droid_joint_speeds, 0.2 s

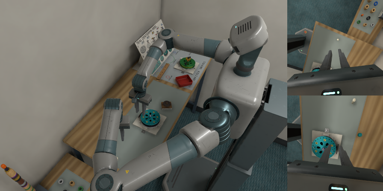R joints 85 9 -105 103 -98 76 5, 505 50 101, 0 0 -100, 100 0 0, 35. L joints 73 60 -77 125 82 -93 4, 485 311 181, 0 0 -100, 87 50 0, 27. Torso joints 836. Base. Camera 85 754 1139, 33 -59 -73, -87 -49 -1

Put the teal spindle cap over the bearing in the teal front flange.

[-0.01, -0.16, -0.02, -0.49, 0.11, -0.07, -1.84, 0.73, 0.00, 0.00, 0.00, 0.00, 0.00, 0.00, 0.00, 0.79, 0.000, 0.000, 0.000, 0.00]
